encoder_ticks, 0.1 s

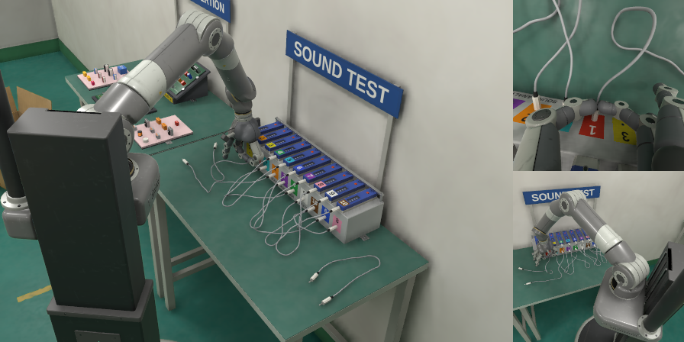R joints 30 64 9 79 -35 44 -63, 634 -283 844, -2 -10 -99, 71 70 -8, 0, tips 0 -15 159, 30 101 174, 0 9 160, -30 101 174. Torso joints 888. Base. Camera -973 -443 1912, 82 7 -57, 9 -100 1
2388,2778,2154,2950,1652,2544,1328,0,0,-15,159,30,101,174,0,9,160,-30,101,174,888,0,0,2048

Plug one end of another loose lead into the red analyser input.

2388,2778,2154,2951,1652,2544,1329,10,0,-21,159,30,104,172,0,16,160,-30,104,172,888,0,0,2048
